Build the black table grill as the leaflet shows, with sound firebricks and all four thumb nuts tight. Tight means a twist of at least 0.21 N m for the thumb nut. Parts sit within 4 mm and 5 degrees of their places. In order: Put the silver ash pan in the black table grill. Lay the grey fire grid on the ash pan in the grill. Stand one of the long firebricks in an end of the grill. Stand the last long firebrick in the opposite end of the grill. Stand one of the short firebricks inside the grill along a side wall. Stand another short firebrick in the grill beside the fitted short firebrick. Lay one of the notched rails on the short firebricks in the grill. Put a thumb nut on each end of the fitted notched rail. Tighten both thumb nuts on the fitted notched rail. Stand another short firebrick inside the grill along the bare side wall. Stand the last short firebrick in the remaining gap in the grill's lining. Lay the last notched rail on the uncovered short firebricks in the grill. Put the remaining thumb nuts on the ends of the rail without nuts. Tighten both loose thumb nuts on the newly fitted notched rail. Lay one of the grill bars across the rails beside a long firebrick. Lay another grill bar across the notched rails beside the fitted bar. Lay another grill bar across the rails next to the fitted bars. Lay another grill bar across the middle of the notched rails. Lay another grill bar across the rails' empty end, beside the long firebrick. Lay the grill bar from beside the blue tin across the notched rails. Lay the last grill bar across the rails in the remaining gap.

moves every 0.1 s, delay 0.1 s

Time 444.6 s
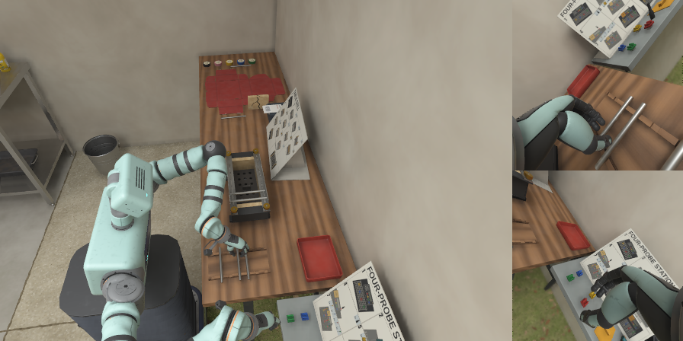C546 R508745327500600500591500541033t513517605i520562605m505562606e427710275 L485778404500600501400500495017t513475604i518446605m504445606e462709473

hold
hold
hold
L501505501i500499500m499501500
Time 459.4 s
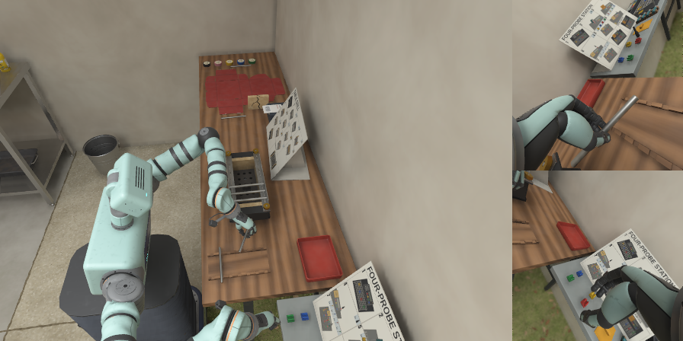C546 R508745328500600500591500541033t513517605i520562605m505562606e427710275 L493760420501600502405500532006t513471605i517453606m503452606e452708499

L498485552502524499500
L499488553501524499500
L499489554501524500500
L499490554501523500500
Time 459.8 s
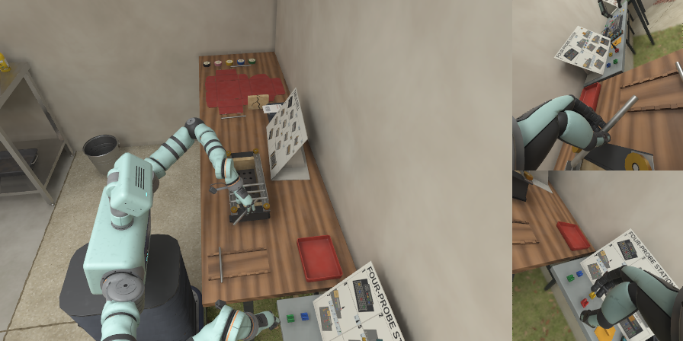C546 R508745327500600500591500541033t513517605i520562605m505562606e427710275 L493754442504600504423500564006t513471605i517453606m503452606e435713519

L498492554501523499500
L498493554501524499500
L499494554501524500500
L499495554501523500500
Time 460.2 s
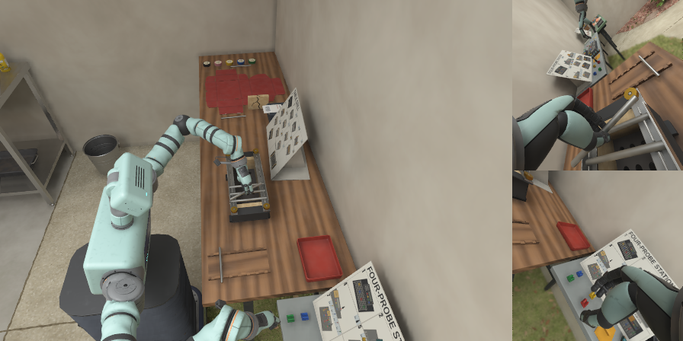C546 R508745328500600500591500541033t513517605i520562605m505562606e427710275 L492750465507600503451501587006t513471605i517453606m503452606e421716528

L498499551501521499500
L498507540501517499500
L498513527501513500500
L499509513501507501500
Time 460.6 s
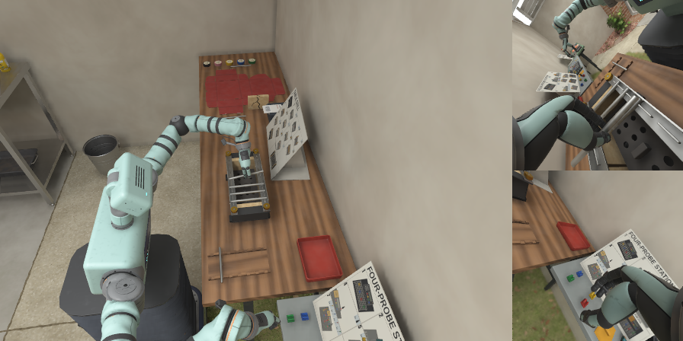C546 R508745328500600500591500541033t513517605i520562605m505562606e427710275 L492751486509600501480501598006t513471605i517453606m503452606e417719530

hold
L499499499500500500500
L498499499
hold
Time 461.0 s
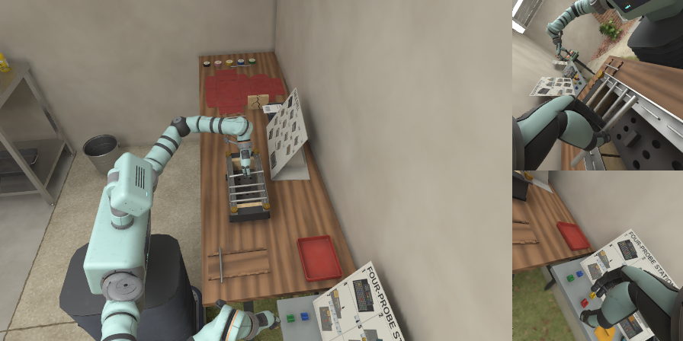C546 R508745328500600500591500541033t513517605i520562605m505562606e427710275 L492753490509600501487500599006t513471605i517453606m503452606e418721530

hold
hold
Lt500491497
L500499499
hold
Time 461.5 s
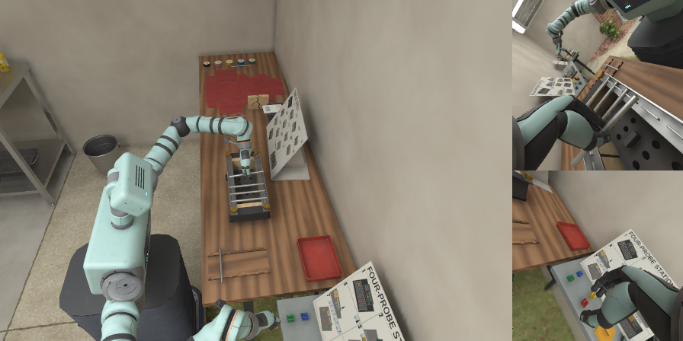C546 R508745328500600500591500541033t513517605i520562605m505562606e427710275 L492753490509600501486500599006t513471605i517453606m503452606e418721530

hold
hold
L498502500501499498500
L498506499501498497500
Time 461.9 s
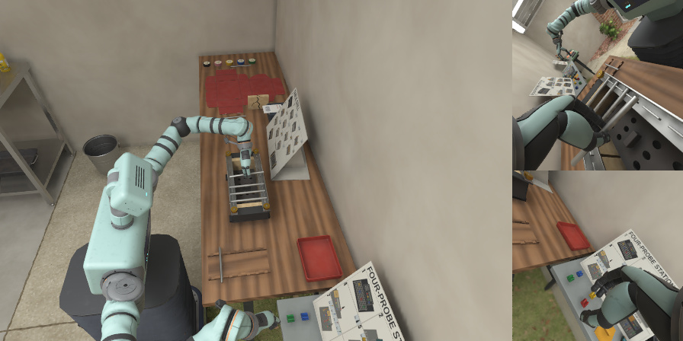C546 R508745328500600500591500541033t513517605i520562605m505562606e427710275 L492754489509600501486500599006t512471604i517453606m503452606e418721530

L498507499500498497500
L498506500
L496504500
L495501499500500501500
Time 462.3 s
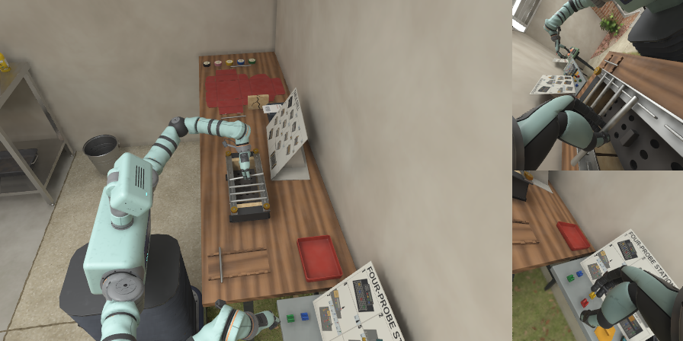C546 R508745328500600500591500541033t513517605i520562605m505562606e427710275 L492758489512599502484500599006t512471604i517453606m503452606e416722531

L496502499500500503500e502498500
L498504500499500504500
L500504500499500505500
L501504500500500506500
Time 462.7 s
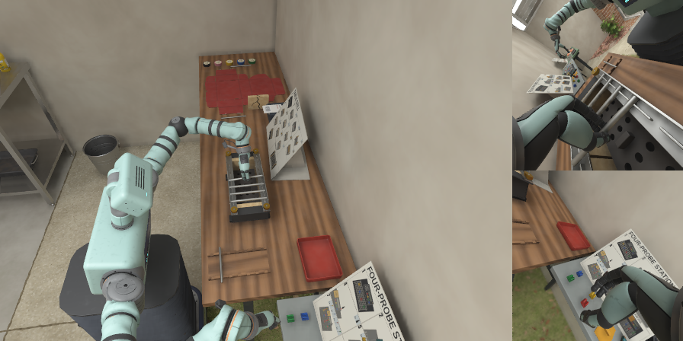C546 R508745328500600500591500541033t513517605i520562605m505562606e427710275 L491760489508600501484500599006t512471604i517453606m503452606e416721531

L500502500
hold
hold
Lt501496499i500503499m500502499
Lt500499500i500500501m500501500
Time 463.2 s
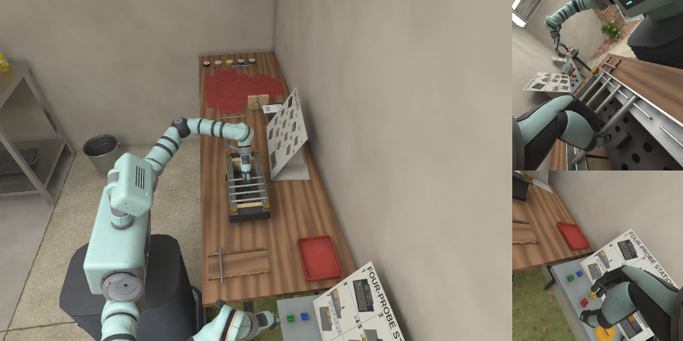C546 R508745328500600500591500541033t513517605i520562605m505562606e427710275 L491761489503600501484500599006t512471604i517453606m503452606e418722530

Lt500501500i500499500m500499500
Lt500502500i500498500m500498500
Lt500502500i500498499m500497500
Lt500503500i500493500m500497500
